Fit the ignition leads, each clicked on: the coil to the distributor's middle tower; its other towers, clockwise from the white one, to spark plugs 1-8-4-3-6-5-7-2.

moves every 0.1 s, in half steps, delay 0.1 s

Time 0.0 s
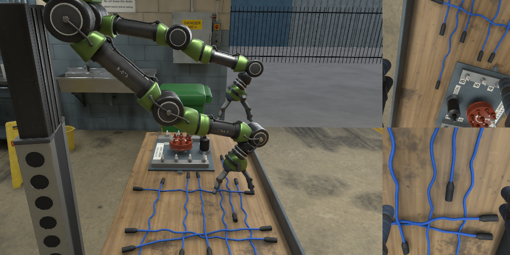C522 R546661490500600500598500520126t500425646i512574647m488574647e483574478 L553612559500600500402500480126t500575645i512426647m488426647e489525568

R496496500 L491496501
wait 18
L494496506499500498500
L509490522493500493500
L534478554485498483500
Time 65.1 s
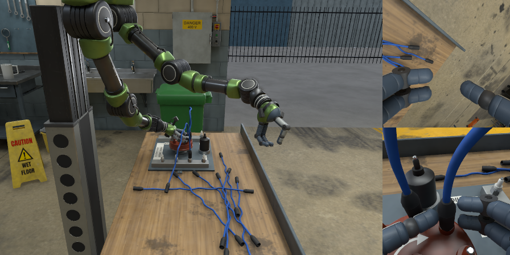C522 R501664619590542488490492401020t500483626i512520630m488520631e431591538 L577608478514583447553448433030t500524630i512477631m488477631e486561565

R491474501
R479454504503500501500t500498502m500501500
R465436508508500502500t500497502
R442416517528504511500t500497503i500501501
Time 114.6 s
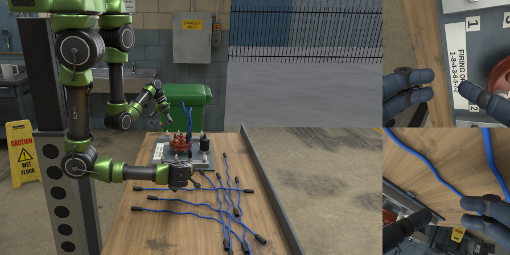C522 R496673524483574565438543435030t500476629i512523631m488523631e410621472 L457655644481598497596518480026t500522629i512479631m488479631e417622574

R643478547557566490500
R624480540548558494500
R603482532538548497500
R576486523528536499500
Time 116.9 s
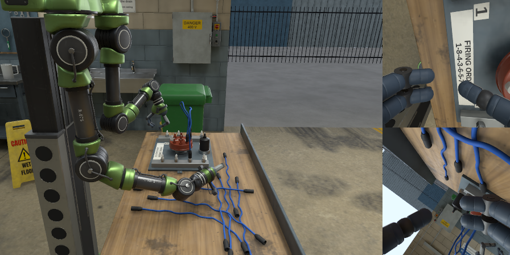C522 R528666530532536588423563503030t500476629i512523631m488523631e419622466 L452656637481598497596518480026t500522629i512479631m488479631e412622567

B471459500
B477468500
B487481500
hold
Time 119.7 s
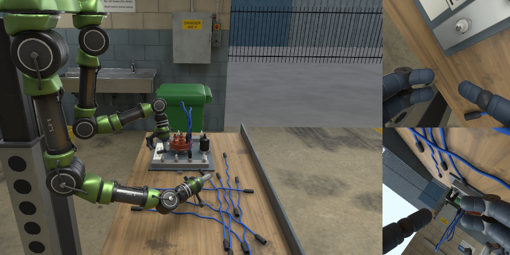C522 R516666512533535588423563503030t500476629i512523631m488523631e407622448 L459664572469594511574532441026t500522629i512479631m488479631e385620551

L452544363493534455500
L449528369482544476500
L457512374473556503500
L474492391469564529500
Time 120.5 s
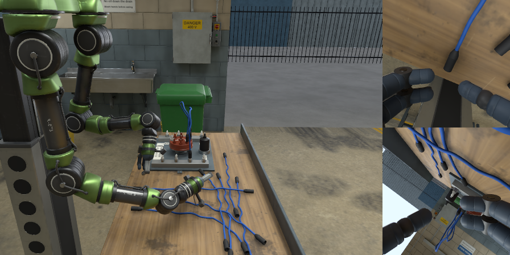C522 R516666512533535588423563503030t500476629i512523631m488523631e407622448 L450668533470595504525512404026t500522629i512479631m488479631e375617563

L495546492491532520500
L490570499
L491564501
L494540501
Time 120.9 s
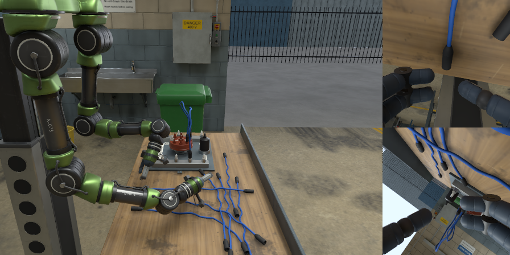C522 R516666512533535588423563503030t500476629i512523631m488523631e407622448 L449674531460591506505509401026t500522629i512479631m488479631e386620561

L497518502500500500500
hold
hold
hold
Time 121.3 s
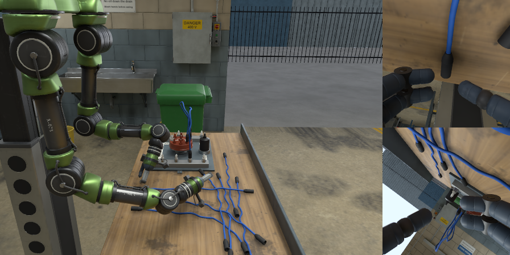C522 R516666512533535588423563503030t500476629i512523631m488523631e407622448 L449678532460591506505509401026t500522629i512479631m488479631e386620561

L494514499500500504500t500502500i500498500m500498500
L493532500498500508500
L490544499497498511500t500502500
L488544500499498510500
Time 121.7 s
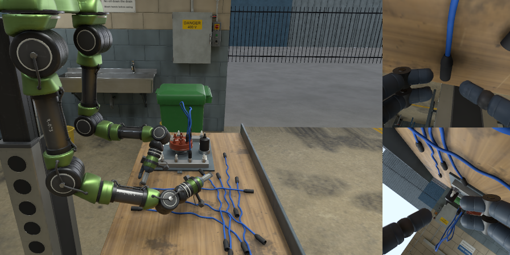C522 R516666512533535588423563503030t500476629i512523631m488523631e407622448 L448681532457590506505509400029t500523629i512478631m488478631e387621561

L487540501500498507500
L485534502
L485530502
L487524501
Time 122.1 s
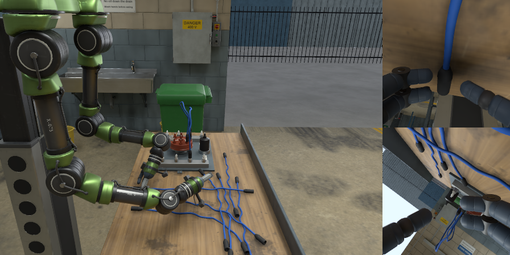C522 R516666512533535588423563503030t500476629i512523631m488523631e407622448 L446688532453588505505508401030t500524629i512477631m488477631e388621560

L491516501
hold
hold
L497502499t500496500i500504500m500504500
Lm500505500
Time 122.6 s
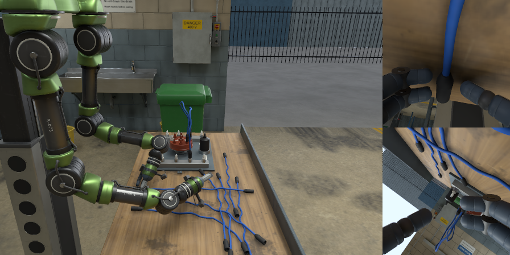C522 R516666512533535588423563503030t500476629i512523631m488523631e407622448 L445690532453588505505508401030t500524629i512477630m488477631e387621560

Lt500495500m500505500
Lt500495500i500504501m500505500
Lt500495500i500504501m500505500
L497502499t500495500i500504501m500505500
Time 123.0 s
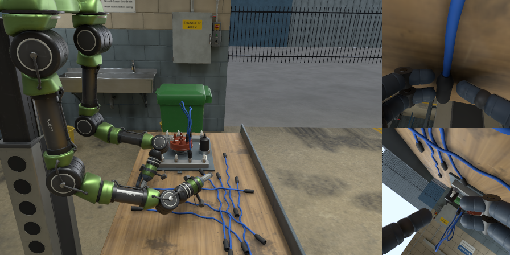C522 R516666512533535588423563503030t500476629i512523631m488523631e407622448 L445691532453588505505509401021t500519629i512480630m488482631e387621560

Lt500495500i500504501m500505500
Lt500498500i500504501m500501500
Lt500501500i500504501
Li500504501m500500499
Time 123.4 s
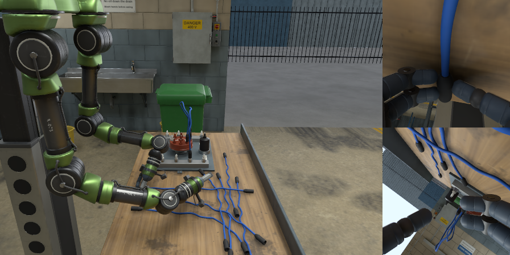C522 R516666512533535588423563503030t500476629i512523631m488523631e407622448 L445691532453588505506509401013t500514630i512483630m488486631e387621560

Lt500491495i500505498m500508496
Lt500482487i500511494m500514492
Lt500476482i500516491m500519489
Lt500479484m500520488
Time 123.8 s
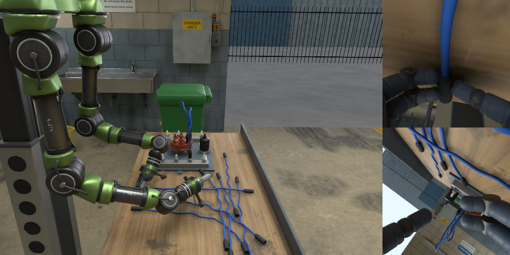C522 R516666512533535588423563503030t500476629i512523631m488523631e407622448 L445691532453588505506509401011t500513628i512484629m488486631e387621560

Lt500482488i500517491
hold
L497498499t500483489m500520487
L497484499
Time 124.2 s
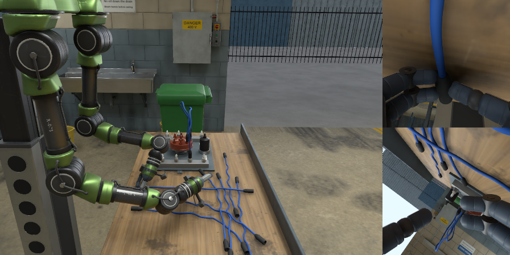C522 R516666512533535588423563503030t500476629i512523631m488523631e407622448 L445691532453588505505509401009t500510626i512484629m488486631e387621560

L498462501
L503432505502502496500t500486492i500516491m500518489
L513414513504504488500t500489495i500513493m500516491
L537414536510512468500
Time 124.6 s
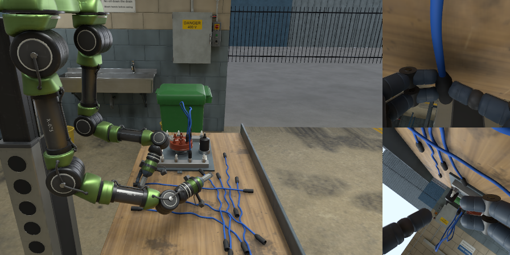C522 R516666512533535588423563503030t500476629i512523631m488523631e407622448 L445683532454589506505509401009t500511626i512484630m488486631e386620561

L560424559518518449500t500488494i500514492m500516490
L578428576525524437500t500485491i500515491m500518488
L585424584529526437500t500483489i500517489m500519486
L588414584531526440500t500482488i500518489m500520486
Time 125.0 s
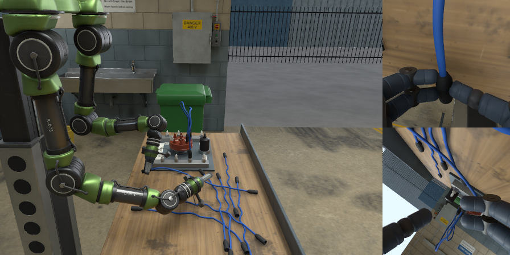C522 R516666512533535588423563503030t500476629i512523631m488523631e407622448 L457670543483597519498519402009t500511627i512484630m488486632e382620561

L589404581532524445500t500483489
L589396579531520452500
L588394580530516458500
L580406594524512464500
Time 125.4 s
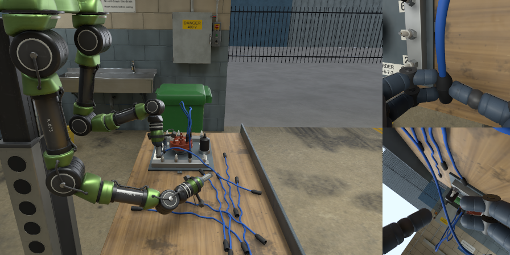C522 R516666512533535588423563503030t500476629i512523631m488523631e407622448 L473654557517592536494537407009t500511627i512484630m488486632e381619559

L569422610519510467500
L550446629512506471500
L532464638507504474500
L512482644503502475500t500484490i500518488m500521485
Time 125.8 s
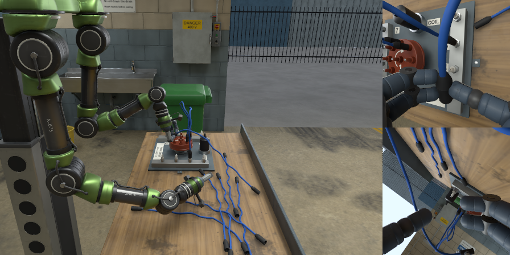C522 R516666512533535588423563503030t500476629i512523631m488523631e407622448 L485641577536583543497547412009t500511627i512484630m488486632e387621556

L496490641501500476500
L483498638501500476500
L475502634500498474500
L472504628496498472500
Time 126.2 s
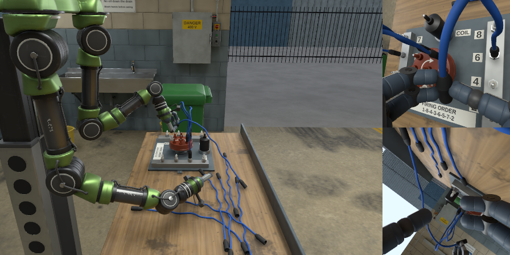C522 R516666512533535588423563503030t500476629i512523631m488523631e407622448 L485639601548577543503547412009t500511627i512484630m488486631e390621550

L473506623493500467500
L483508617483504458500t500485492m500520485
L497508605474506450500t500489495i500515490m500518487
L519502587463510445500t500491497i500513491m500516488
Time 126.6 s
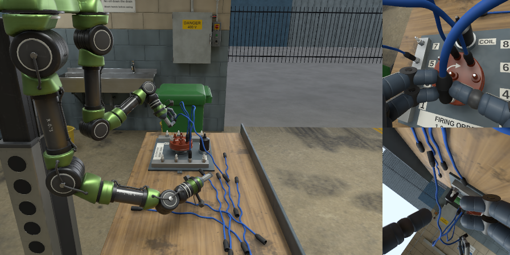C522 R516666512533535588423563503030t500476629i512523631m488523631e407622448 L482640622564568537511540409009t500511627i512484630m488486631e396621549

L540494567456514445500t500490496
L551490555453516444500t500488494i500512492
L558494551457516447500
L559522538471510461500
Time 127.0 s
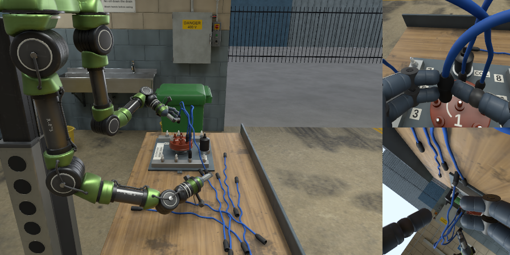C522 R516666512533535588423563503030t500476629i512523631m488523631e407622448 L490639634585550516512511401010t500513629i512485628m488486631e405622562

L559552522485504479500
L546566506
L529558498t500485491i500513493m500518488
L514536496t500482489i500514491m500519486
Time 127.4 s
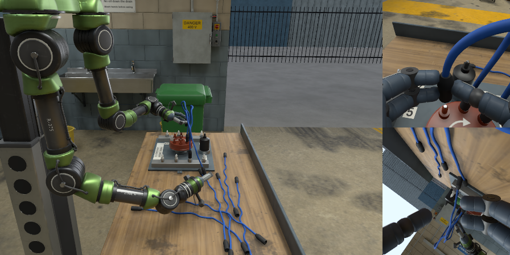C522 R516666512533535588423563503030t500476629i512523631m488523631e407622448 L499647638592539509509500400010t500513629i512485628m488486631e410621572

Lt500480487i500516490m500521485
Lt500481487
hold
hold
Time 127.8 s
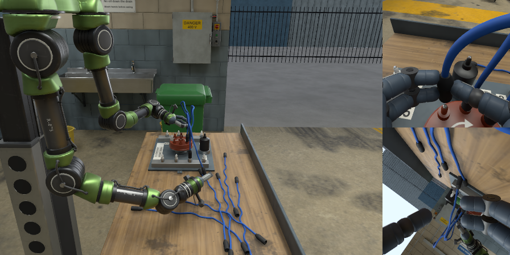C522 R516666512533535588423563503030t500476629i512523631m488523631e407622448 L501651638592539509510500400010t500513629i512485629m488486631e410621573

hold
hold
L498502497504502502500
L497504495507502503500
L496506493509500504500
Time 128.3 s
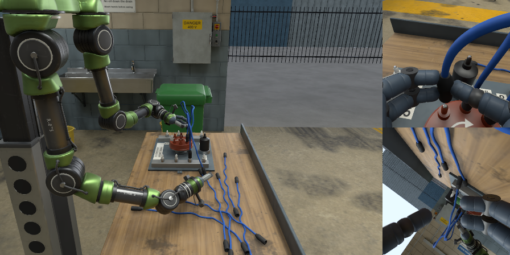C522 R516666512533535588423563503030t500476629i512523631m488523631e407622448 L501651638591540509509501400010t500512628i512485629m488486631e410621573

L496508493510500505500
L496510493509500504500
L497514495509500504500
L498516497
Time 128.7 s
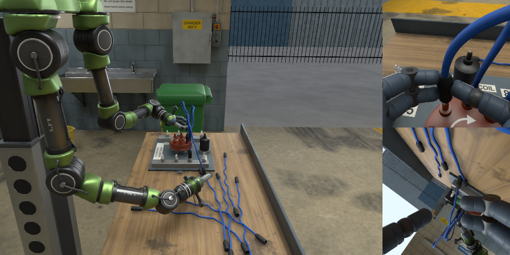C522 R516666512533535588423563503030t500476629i512523631m488523631e407622448 L500653637590541511509507401010t500512628i512485629m488486631e410621571

L496518498
L497518499500500500500t500483490i500515491m500520485
L497520499t500487493i500512493m500518487
L499520498t500488494i500511494m500517488
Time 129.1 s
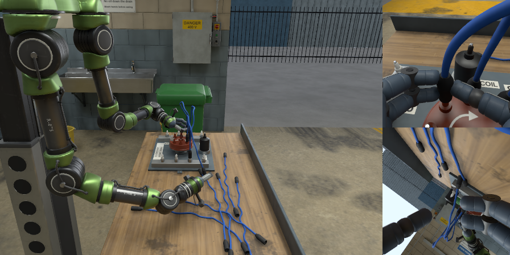C522 R516666512533535588423563503030t500476629i512523631m488523631e407622448 L500657637590542512509509401010t500512629i512485629m488486631e410621571

L498522497
L499526498
L499532498
L499540498t500485492i500513493m500518487
